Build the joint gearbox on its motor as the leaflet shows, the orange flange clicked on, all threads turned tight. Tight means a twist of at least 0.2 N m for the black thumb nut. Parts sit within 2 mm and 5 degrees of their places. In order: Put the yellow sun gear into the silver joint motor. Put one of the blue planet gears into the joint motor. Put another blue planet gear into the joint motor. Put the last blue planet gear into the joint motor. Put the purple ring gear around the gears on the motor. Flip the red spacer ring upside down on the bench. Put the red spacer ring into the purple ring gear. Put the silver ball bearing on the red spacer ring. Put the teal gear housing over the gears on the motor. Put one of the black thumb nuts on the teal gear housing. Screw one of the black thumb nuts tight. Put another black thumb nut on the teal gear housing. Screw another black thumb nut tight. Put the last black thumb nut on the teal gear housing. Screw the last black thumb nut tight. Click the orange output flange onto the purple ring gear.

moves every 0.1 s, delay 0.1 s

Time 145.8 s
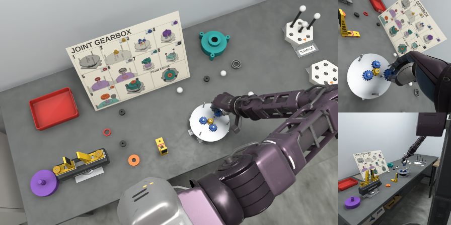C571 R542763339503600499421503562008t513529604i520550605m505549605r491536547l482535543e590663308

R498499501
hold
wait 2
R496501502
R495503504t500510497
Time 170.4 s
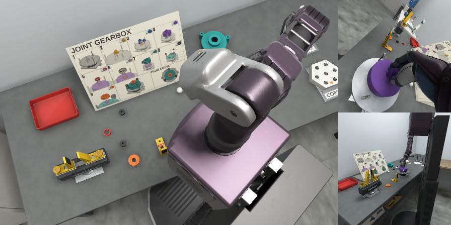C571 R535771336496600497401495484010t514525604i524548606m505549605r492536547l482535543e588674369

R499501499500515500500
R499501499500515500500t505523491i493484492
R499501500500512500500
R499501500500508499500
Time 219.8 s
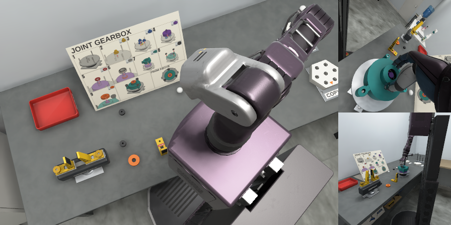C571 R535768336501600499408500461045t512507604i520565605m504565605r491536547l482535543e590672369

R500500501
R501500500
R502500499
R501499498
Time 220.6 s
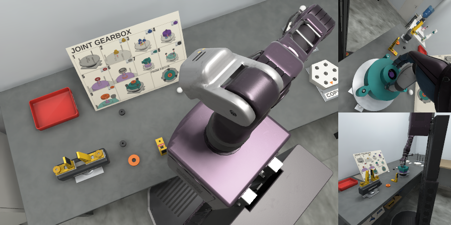C571 R535768335501600499408500461045t512508604i520566605m504565605r491536547l482535543e591672368

R496499501
R497499502
R498500503
R499499503
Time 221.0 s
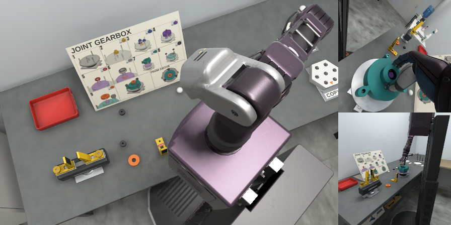C571 R535768336501600499408500461045t512507604i520565605m504565605r491536547l482535543e590672369

R501499502
R502499501
R503500500
R501502500
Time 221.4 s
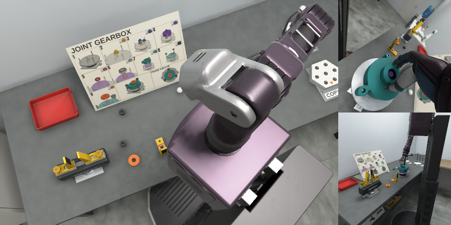C571 R535768336501600499408500461045t512508605i520566605m505565605r491536547l482535543e590672369

R499503500
R498503500
hold
hold
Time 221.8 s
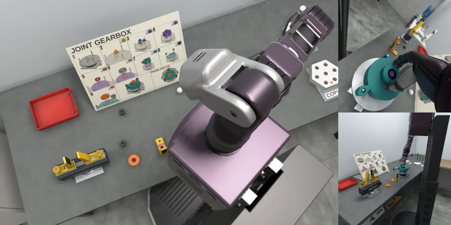C571 R535769336500600499408500461045t512508605i520566605m505565605r491536547l482535543e590673368

hold
R499503499
R499506499
R499506499
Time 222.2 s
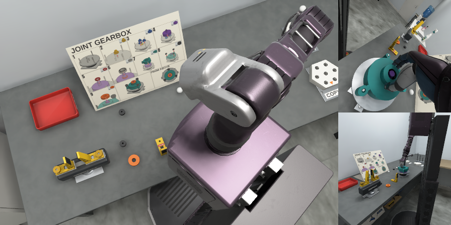C571 R535770336501600499408500461045t512508605i520566605m505565605r491536547l482535543e590673368

R499505499
R499504499
R499503499
hold
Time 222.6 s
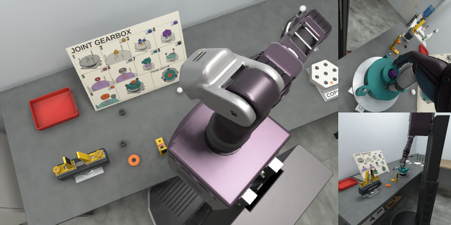C571 R535772336501600499408500461045t512508605i520566605m504565605r491536547l482535543e590675367

R498501500
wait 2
Rt502518498i499491499m501492498
Rt501506500i500497500m500497500
R499500500t500499500i500501500m500501500
Rt500497500i500503500m499503500
Rt500496500i500505500m500505500
Rt500493500i500511500m500512500r500499503l500500501
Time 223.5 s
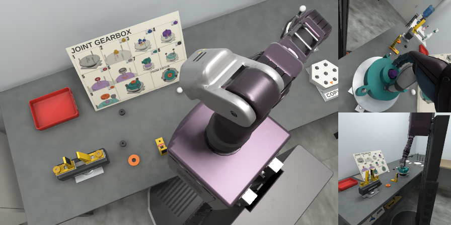C571 R535772336501600499408500461049t513505605i520567605m505566605r491536547l482535543e590676367

Rt500496500i500509500m501509500l500499505
Rt500499500i500505500r500498506l500499504
R498498499t500502500r500499503l500499502
R499490499l500500501
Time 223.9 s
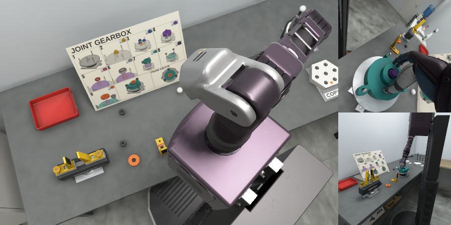C571 R535772336501600499408500461064t513500605i520577606m505576605r491535550l481534547e590676367

R498481500t500505500i500495500m500494500r500500504l501499503
R494473501500501500500t500511500i500489500m500488500
R487469502500502500500t500511500i500489500
R472474504500502500500t500503500i499500500m500499500
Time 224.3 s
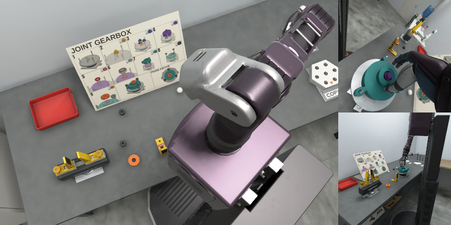C571 R534765336501600499408500462053t513505605i520572606m505571605r491534555l482533549e590671370

R458482506500502500500t501511499i499496499m500495499r500500498l500501499
R448490508500502500500t500501500i500498500m500498500r501500500l501500500
R445496508500503500500t500509499i500492499m500493499r500500499l500500499e464516516
R445499509501503500500t500498500i500499500m500501500r500500501l500500501e460517515
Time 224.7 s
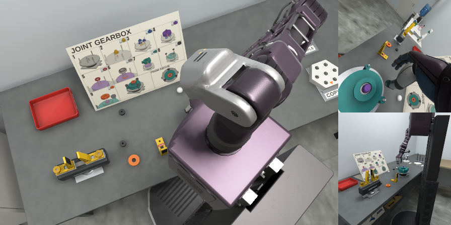C571 R520757338500600499406500465037t513516604i520566605m505564605r492534555l482533549e583670375

R445499509501503500500m500501500e459516512
R446499508500502500500t500497500
R445500508500502500500
R444501508500503500500
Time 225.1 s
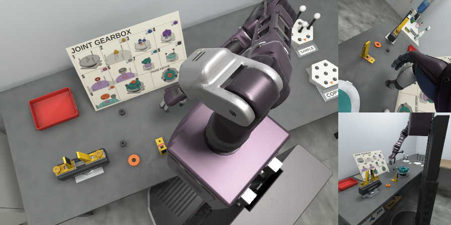C571 R498757342501600499405500468037t513514604i520564605m505564605r492534555l482533550e567677380

R446502508501503500500
R446504508501503501500
R446507508501503501500
R448512508500503501500
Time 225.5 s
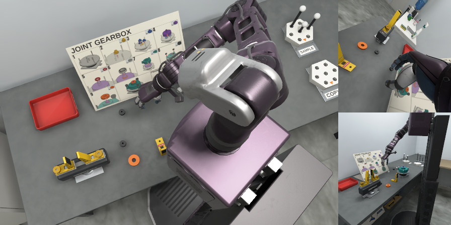C571 R476758345501600500404501472037t513514604i520565605m505564605r492534556l482533550e548681381

R450516507
R455524506501502500500
R462530506501503500500
R473534504501503501500
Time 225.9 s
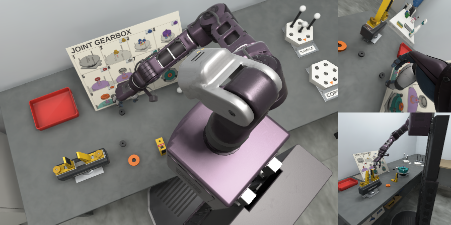C571 R456765348501600499403500475037t513514604i520565605m505564605r492534556l482533550e529685377

R485534501501503501500
R494530500
R498524499
R499514499
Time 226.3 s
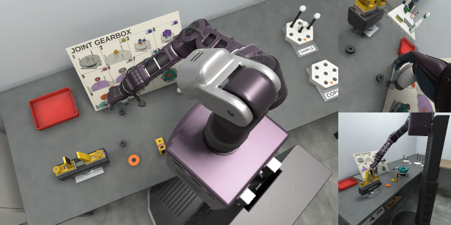C571 R448778349500600500402500478037t513514604i520565605m505564605r492534556l482533550e519691369

R500506499500501500500
hold
hold
hold
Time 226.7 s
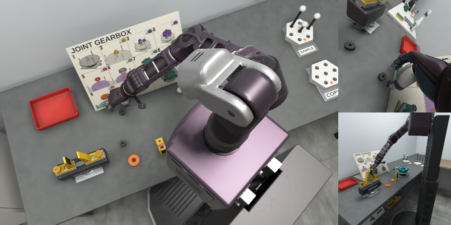C571 R448782349500600500402500479037t513514604i520565605m505564605r492534556l482533550e517693367

hold
hold
R501500498
hold
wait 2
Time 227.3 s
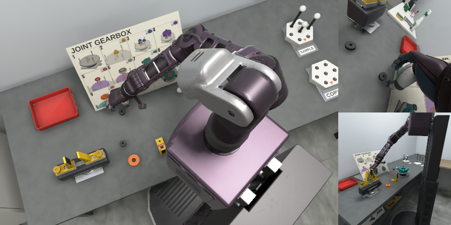C571 R448782349500600500402500479037t513514604i520565605m505564605r492534556l482533550e518693367

R500508497
R500516496
R500521495
R500520497t500505500i500495500m500496500
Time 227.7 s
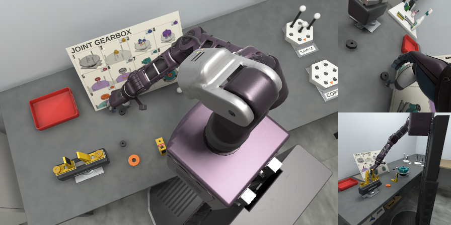C571 R448785349500600500402500479037t513514604i520565605m505564605r492534556l482533550e517695365

R500517498
R500512499t500505500i500495500m500495500
R499507499t500504500i500495500m500496500
R499503499t500503500i500496500m500496500
